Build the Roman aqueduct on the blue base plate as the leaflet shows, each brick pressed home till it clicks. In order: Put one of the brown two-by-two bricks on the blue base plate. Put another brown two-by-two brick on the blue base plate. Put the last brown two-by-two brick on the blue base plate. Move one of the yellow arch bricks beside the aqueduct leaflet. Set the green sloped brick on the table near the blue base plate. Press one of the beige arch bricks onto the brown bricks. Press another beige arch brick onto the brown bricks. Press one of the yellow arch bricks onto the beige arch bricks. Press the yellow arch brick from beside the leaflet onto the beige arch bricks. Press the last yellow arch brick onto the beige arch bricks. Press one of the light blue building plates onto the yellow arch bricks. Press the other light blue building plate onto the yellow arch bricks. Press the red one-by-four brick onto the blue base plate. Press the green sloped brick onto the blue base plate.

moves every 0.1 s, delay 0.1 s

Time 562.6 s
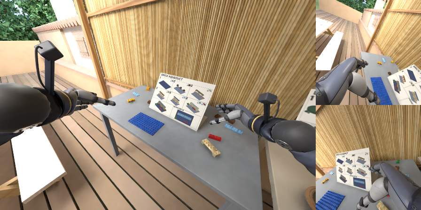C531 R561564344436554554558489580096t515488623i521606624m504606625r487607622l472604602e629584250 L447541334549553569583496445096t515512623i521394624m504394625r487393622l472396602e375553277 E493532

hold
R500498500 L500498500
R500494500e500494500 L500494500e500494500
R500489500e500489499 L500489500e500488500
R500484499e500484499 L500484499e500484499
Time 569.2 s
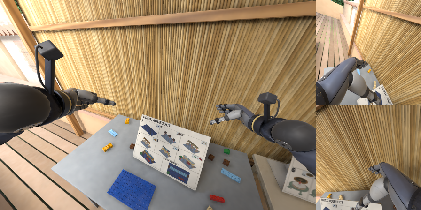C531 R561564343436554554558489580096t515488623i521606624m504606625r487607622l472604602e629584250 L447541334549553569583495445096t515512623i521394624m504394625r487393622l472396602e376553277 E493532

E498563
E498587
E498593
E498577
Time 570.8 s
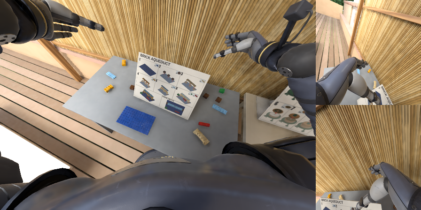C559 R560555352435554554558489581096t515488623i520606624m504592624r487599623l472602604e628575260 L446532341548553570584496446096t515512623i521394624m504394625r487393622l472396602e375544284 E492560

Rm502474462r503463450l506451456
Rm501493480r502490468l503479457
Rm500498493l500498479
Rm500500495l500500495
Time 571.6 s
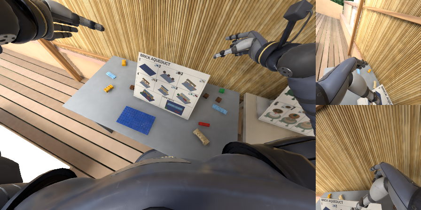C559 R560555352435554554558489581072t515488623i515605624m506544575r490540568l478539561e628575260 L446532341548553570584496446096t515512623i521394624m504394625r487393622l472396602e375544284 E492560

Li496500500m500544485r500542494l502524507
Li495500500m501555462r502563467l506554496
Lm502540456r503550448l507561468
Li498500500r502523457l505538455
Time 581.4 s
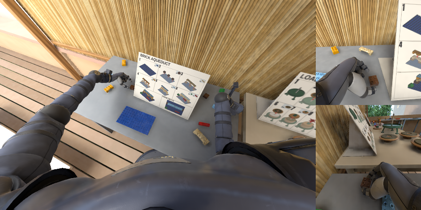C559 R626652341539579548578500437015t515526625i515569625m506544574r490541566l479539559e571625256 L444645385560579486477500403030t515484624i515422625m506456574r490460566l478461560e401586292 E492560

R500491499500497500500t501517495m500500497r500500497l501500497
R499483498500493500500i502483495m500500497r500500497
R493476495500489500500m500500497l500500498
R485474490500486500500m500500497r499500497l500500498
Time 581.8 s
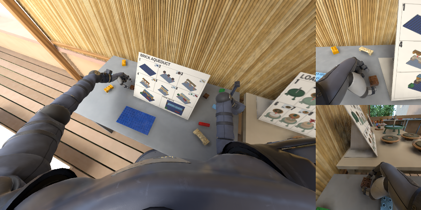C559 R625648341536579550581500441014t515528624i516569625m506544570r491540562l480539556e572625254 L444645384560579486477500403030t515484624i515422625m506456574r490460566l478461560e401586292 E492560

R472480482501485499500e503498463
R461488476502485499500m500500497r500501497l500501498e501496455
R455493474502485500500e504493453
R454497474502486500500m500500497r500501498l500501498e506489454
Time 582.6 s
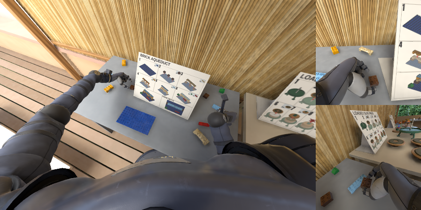C559 R592638323513576564598500480014t515527624i516568625m506544563r490541557l479541551e575618219 L444645385560579486477500403030t515484624i515422625m506456574r490460566l478461560e401586293 E492560

R452501478502488500500e501486473
R451501480503488500500e495488476
R450501484504489500500e497491484
R449501489504489501500e502497497
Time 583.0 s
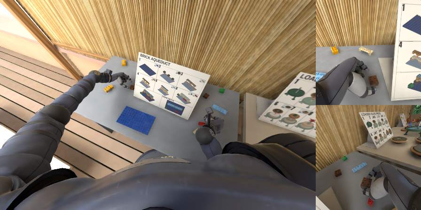C559 R570639313502574568600500498014t515527624i516568625m506545563r490542556l478542551e575612207 L444645385560579486477500403030t515484624i515422625m506456574r490460566l478461560e401586293 E492560

R449502498505490501500e498505507
R449502506506491501500e496513520
R448502510504489501500e494515523
R449501510501486500500e492513522
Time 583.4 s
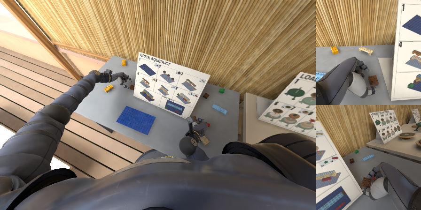C559 R546639311491568573599500513014t515527624i516568625m506545563r490542556l478542551e574614210 L444645385560579486477500403030t515484624i515422625m506456574r490460566l478461560e401586293 E492560

R449500509500484500500e498513528
R450500508499482500500e499512529
R453501508497481500500e493510523
R454500507497481499500e495510527
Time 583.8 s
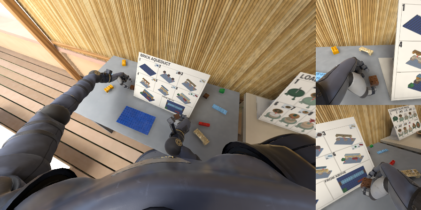C559 R526639315477567570595499532014t515527624i516568625m506545563r490542556l478542551e571620221 L444645385560579486477500403030t515484624i515422625m506456574r490460566l478461560e401586293 E492560

R455499506497481499500e498510534
R456500506497481498500e494508530
R457501506497481498500e488506525
R457500506497482498500e486506523
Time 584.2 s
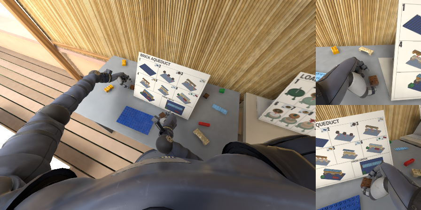C559 R504639317460571558582500558014t515527624i516568625m506545563r490542556l478542551e568624234 L444645385560579486477500403030t515484624i515422625m506456574r490460566l478461560e401586293 E492560

R457500506497482498500e485505524
R457501506497481498500e484504525
R457503506498481497500e484503526
R458505506498482497500e483502526
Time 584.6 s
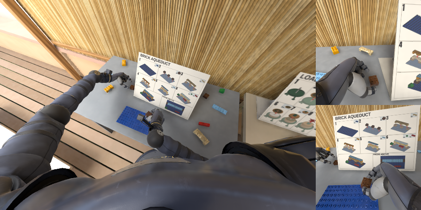C559 R484640319449575542563500578014t515527624i516568625m506545563r490542556l478542551e561627244 L444645385560579486477500403030t515484624i515422625m506456574r490460566l478461560e401586293 E492560

R464509505498485498500e486500522
R472514504499488498500e491500517
R485516502499493499500e497500509
R496515500
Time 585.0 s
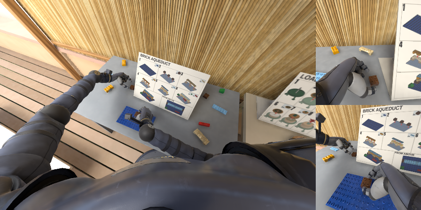C559 R466644321443579525540499592014t515527624i516568625m506545563r490542556l478542551e555627254 L444645385560579486477500403030t515484624i515422625m506456574r490460566l478461560e401586292 E492560

R501509500
hold
hold
hold
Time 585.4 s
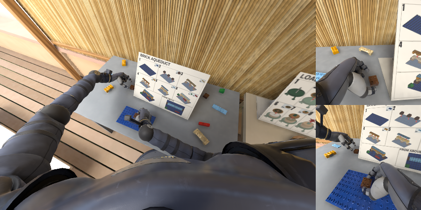C559 R464648321443579523538500593014t515527624i516568625m506545563r490542556l478542551e555627254 L444645385560579486477500403030t515484624i515422625m506456574r490460566l478461560e401586293 E492560

R500502500
R500504500
R500504500
R500504500
hold
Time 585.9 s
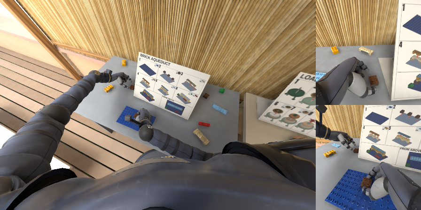C559 R464649321443579523538500593014t515527624i516568625m506545563r490542556l478542551e555627254 L444645385560579486477500403030t515484624i515422625m506456574r490460566l478461560e401586292 E492560

R501501500500501500500
hold
R500501500
Rt502520494i502481494r499501499 L501500500500501500500
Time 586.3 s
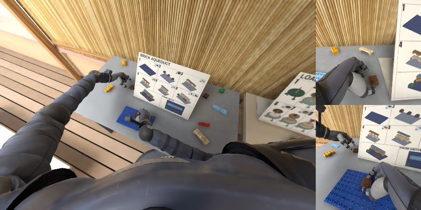C559 R464650321443579524539500592015t516527624i516568625m506545563r490542556l478542551e555627254 L444645385560579486477500403030t515484624i515422625m506456574r490460566l478461560e401586293 E492560

R500502500t503523493i503478493 L505504501500505500500
R500504500i503477492 L508507501500508500500
R500506500t502523492 L509511500500506500500
R500508500 L507515499t500496500i500504500
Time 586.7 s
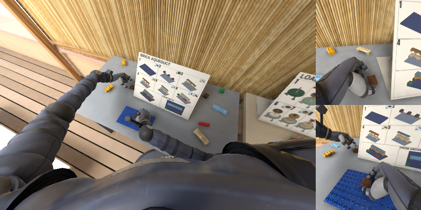C559 R464650322443579524539500592014t516527624i516568625m506545563r490543556l478542551e555627254 L445646385559579483472500404030t515484624i515422625m506456574r490460566l478461560e406586296 E492560

R500510500 L503513499t500495500i500505500
R500511500 L500508500t500495500i500505500
R500510500 Lt500496500i500505500
R500510500499500499500 Lt500496500i500505500
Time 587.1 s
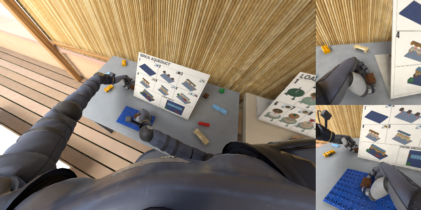C559 R464651322442578524538500592014t517527624i515567625m506545563r490543556l478542551e555627254 L447652384559579481469500405023t515480624i515427625m506457574r490460566l478461560e410588298 E492560

Lt500496500i500505500
Lt500496500i500506500
Lt500496500i500506500
Lt500496499i501505499r500500499l500500499
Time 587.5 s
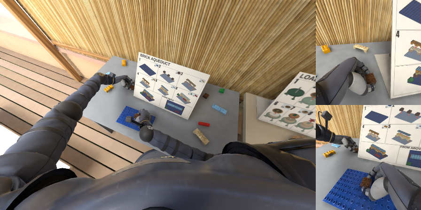C559 R464651322442578525538499592014t517527624i515567624m506545563r490543556l478542551e555627254 L447652384559579481469500405017t515476624i515432626m506457574r490460566l478461560e410588298 E492560

Lt501487497i502513496m500500497r500500497l500500498
Lt502478493i503521492l501500497
L500501501t502476492i503523491m500500497r500500497
Lt502475492i503523492m500500497r500500497l501499497
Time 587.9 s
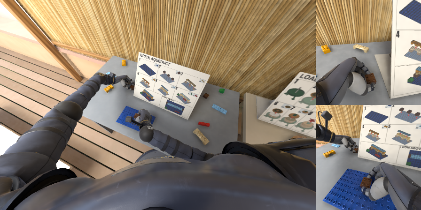C559 R464651322442578525538499592014t517527624i515567624m506545563r490543556l478542551e555627254 L447652384559579481469500405015t515475624i516434625m506456573r490460565l478461559e410588298 E492560

L500501502i504523492m500500497r500500497
L500502502m500500497r500500497l500500498
Lm500500497r500500497l500500498
hold
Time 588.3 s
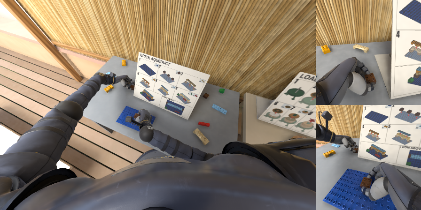C559 R464651322442578525538499592014t517527624i515567624m506545563r490543556l478542551e555627254 L447652385559579481469500405014t515474624i515434625m506456569r490460561l479460555e411588298 E492560

Lm500500497r500499497l500499498
hold
R500506500t500513497i501489497 L499496501t501478494i503521493m500500497l500499498
R500501499t500501500i500499500 L499487501t501479494i503520493m500499498r499499499
R500498500t500498500i500501500 L496478498t501480494i503519494m500499498
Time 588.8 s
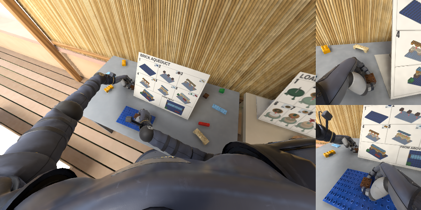C559 R464651322442578524538499592015t517527624i515567624m506545563r490543556l478542551e555627254 L447651385559579481469500405014t515475624i515434625m506456565r490459557l478459552e410588298 E492560

R500498500t500497500i500502500 L491470492500500499500t502481495r500498499
Rt500497500i500503500 L483472481500499498500i503518495e459492477
Rt500497500i500503500 L473485468499497498500t502482495
R499496500t500496500m500499502r500499502l500499501 L473495457499498497500
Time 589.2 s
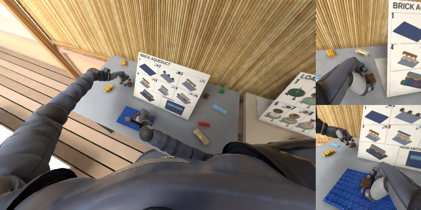C559 R464651321443579524538500592019t517524624i515570625m506545563r490543556l478542551e555627253 L445641382559578481469501405015t515475624i515434625m506455563r490458556l478459551e396585290 E492560

R499490500t499497500i500502500m500499506r500499504l500499504e500499504 L484498452499502497500
R501482500l501498506e501499505 L498499450499506498500
R504475500500499500500t499499500i500502500m500500506r500499506l500500504e501500504 L510499449500508500500
R513475498500495501500t499496500i500504500m500500506r500500504l500500503e515499504 L514501448500507501500
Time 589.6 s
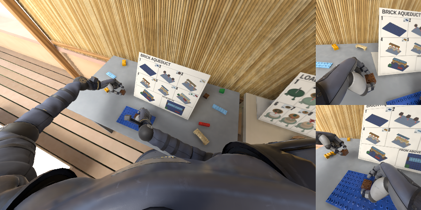C559 R465648322443579524538500592023t516520624i515573625m506544567r490542559l478541553e555627255 L436638363561577481470500405015t515474624i515434625m506455563r490457556l478459551e380585272 E492560

R527482496501489503500r500501503l500500502e541496506 L510503448501505501500
R537490495501484504500m500500503r500500502e561490507 L507508454501503501500
R542496494501483504500l501500501e570482509 L506516465500501502500
R545498494501484504500l501500501 L503520480500501501500
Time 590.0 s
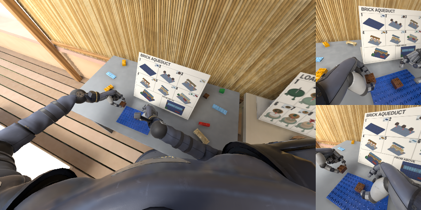C559 R475638320437576515524500597029t516516624i515577625m506544574r490542564l478540558e571625257 L440640337558578477461501408015t515474624i515434625m506455563r490457556l478459551e371581258 E492560

R549498494500485504500r500499501 L501520492
R551496494500488503500 L500514499t501483496i503517495
R552494493500493502500r500499501l500499501
R552493493500496501500e555447494
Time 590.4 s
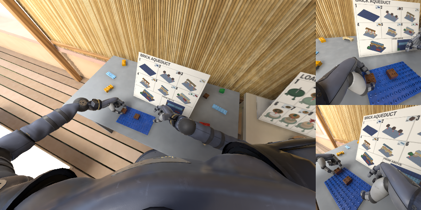C559 R496636316432573502502500600030t515516624i515577625m506544574r490540565l479540559e603610259 L441648332557579476461501408015t515474624i515433626m506455563r490457556l478459551e371584254 E492560

R552492493r500500501e549442493 L500500500
R552491494500501500500e542439489
R552490494500504500500e535436488
R542491494e525443494
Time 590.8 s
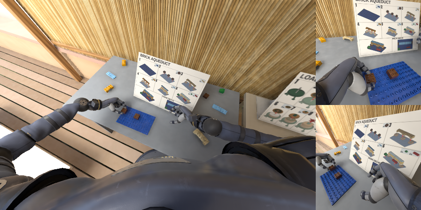C559 R519633313431572500500500600030t515516624i515577625m506544574r490540566l478539559e625584255 L441648332557579476461501408015t515474624i516433626m506455563r490457556l478459551e371584255 E492560

R525495496500502500500e514463499
R515498499500502500500e506479500
R514498499500502499500
R514498499500502499500
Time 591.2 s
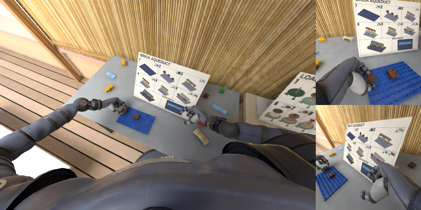C559 R533630311431572502503500600030t515516624i515577625m506544574r490540566l478539559e632566253 L441648332557579476461501408015t515474624i516433626m506455563r490457556l478459551e371584255 E492560

R514497499500502500500
R514497499500502500500e503481500
R513498498e502485496
R514499499499502499500e500502472
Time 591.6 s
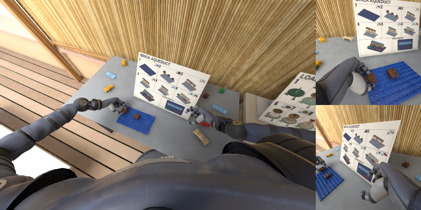C559 R539628311431573504506500600030t515516624i515577625m506544574r490540566l478539559e634556254 L441648332557579476461501408015t515474624i516433626m506455563r490457556l478459551e371584255 E492560

R516498500499503499500e496518448
R518496501501503500500e492519446 Lt503483495
R519497501501503500500e489516454
R518498502500503500500e488515459
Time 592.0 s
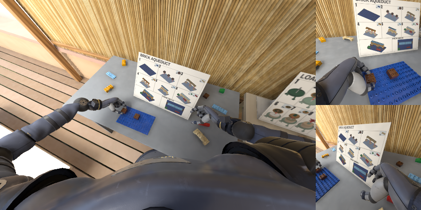C559 R545627311432573506509501600030t515516624i515577625m506544574r490540566l478539559e632560236 L441648332557579476461501408015t515474624i516433626m506455563r490457556l478459551e371584255 E492560

R519498502500504500500e486514464
R531497508500507499500e484514464
R543499515500510499500e485513471
R544502523500511500500e485521483
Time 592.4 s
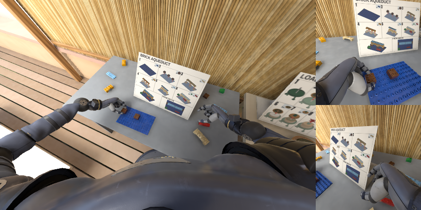C559 R557626313433573512518500598030t515516624i515577625m506544574r490540566l478539559e626567219 L441648332557579476461501408015t516474624i516433626m506455563r490457556l478459551e371584255 E492560

R540505531500513500500e482536492
R532508538500514500500e480547504
R526511541500514500500e482547516
R522513544500514500500e483544524
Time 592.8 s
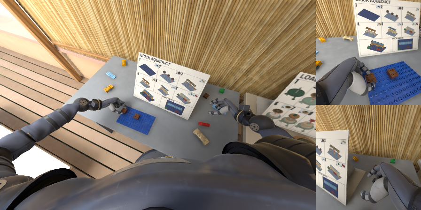C559 R573628325436573523534500594030t515516624i515577625m506544574r490540566l478539559e619581216 L441648332557579476461501408015t516474624i516433626m506455563r490457556l478459551e371584255 E492560

R520515545500515500500e482542529
R519516545500515500500e479540531
R518517543501514500500
R514518537501513500500
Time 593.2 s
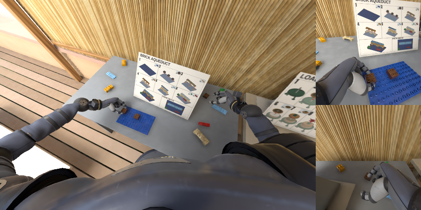C559 R584635347442573537555501583030t515516624i515577625m506544574r490540566l478539559e611599229 L441648332557579476461501408015t516474624i516433626m506455563r490457556l478459551e371584255 E492560

R511519528500511500500
R507518515501508499500
R502515504501504499500
R500508500
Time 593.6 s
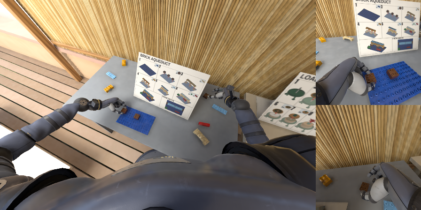C559 R589643360449572547568500574030t515516624i515577625m506544574r490540566l478539559e602610239 L441648332557579476461501408015t516474624i516433626m506455563r490457556l478459551e371584254 E492560

R500502499500501500500
hold
R500500500
hold
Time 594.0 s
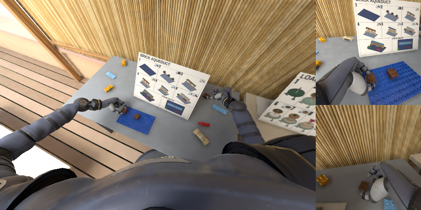C559 R589645360450572548569500572030t515516624i515577625m506544574r490540566l478539559e600611239 L441648332557579476461501408015t516474624i516433626m506455563r490457556l478459551e371584255 E492560

Lt501483496
L500499499
hold
L500499499
hold
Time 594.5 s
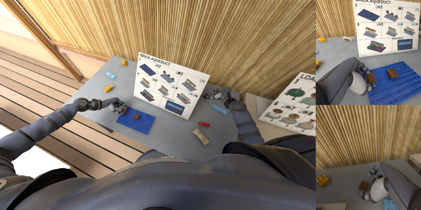C559 R589645360450572548569500572030t515516624i515577625m506544574r490540566l478539559e600611239 L441648332557579476461501408015t516474624i516433626m506455563r490457556l478459551e371584254 E492560

hold
L499502500
L498504501500499500500
L498505501
L499504500
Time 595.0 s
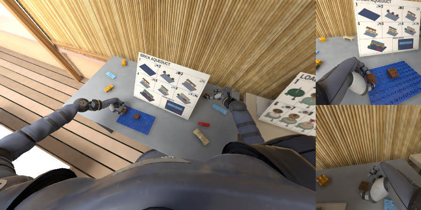C559 R589645360450572548569500572030t515516624i515577625m506544574r490540566l478539559e600611239 L440649332557579477461501408015t516474624i516433626m506455563r490457556l478459551e371584254 E492560

hold
L501502499
hold
hold
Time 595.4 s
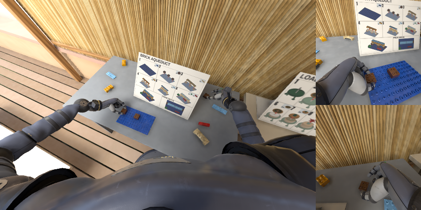C559 R589645360450572548569500572030t515516624i515577625m506544574r490540566l478539559e600611239 L440650332557579477461501408015t516474624i516433626m506455563r490457556l478459551e372585254 E492560

R497504503 L500503500t500480494i502520493
R494508505 L500505500t501477493i503523492
R494513506 L500507499t501476492i503524491
R495515505t500504500i500497500 L500509499
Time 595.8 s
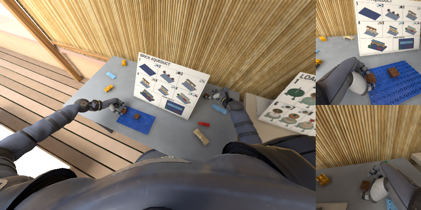C559 R587648362450572548569500572030t515516624i515577625m506544574r490540566l478539559e598613240 L440650332557579477461501408015t517474624i516434625m506455563r490457556l478459551e372585255 E492560

R497512503t500505500 L500510499
R499507501i500496500 L500511499
R500503501500501500500t500504500i500496500
Rt500504500
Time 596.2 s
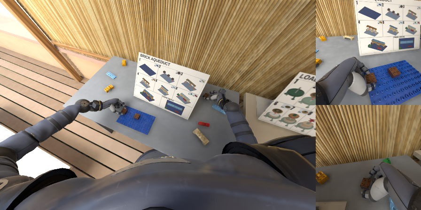C559 R587652363450572548569500572024t516520624i515574625m506544574r490540566l478539559e596614242 L440651333558579477461501408015t517475624i515435625m506455563r490457556l478459551e372586255 E492560

Ri500497500
Rt500504500i500497500 L500510498
hold
Rt499504500i499497500
Rt499500500i500501500
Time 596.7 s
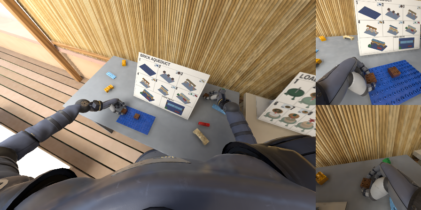C559 R587652363450572548570500572018t516524624i515570625m506544574r490540566l478539559e595615242 L440651333558579477461501408015t518475624i515435625m506455563r490457556l478459551e372586255 E492560

Rt500508498i501492498m500500499r500500499l501500499
Rt502517495i503483496m500500497r500500497l501500497
Rt502523492i503478493
R499501501t502522493m500500497r500500497l501500497
